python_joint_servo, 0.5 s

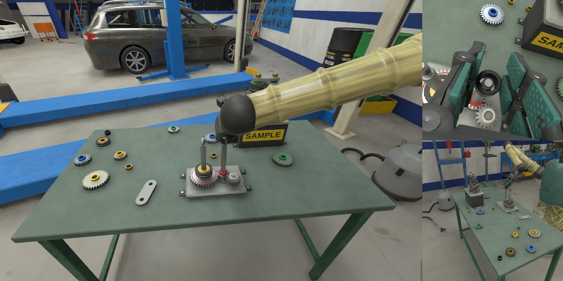R joints 143 45 50 137 -115 -68 -80, 654 -169 235, 73 -8 -67, -11 -99 0, 28. Torso joints 497. Base. Head -11 35. Camera 137 -18 583, 80 -16 -58, -20 -98 0
arm.servo_j([2.490, 0.793, 0.872, 2.386, -2.011, -1.179, -1.395])
arm.gripper.move(0.028)
torso.move(0.497)
base.move(0.000, 0.000, 0.000)
head.move(-0.198, 0.615)

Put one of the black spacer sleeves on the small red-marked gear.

arm.servo_j([2.352, 0.771, 0.817, 2.424, -2.215, -1.189, -1.253])
arm.gripper.move(0.019)
torso.move(0.499)
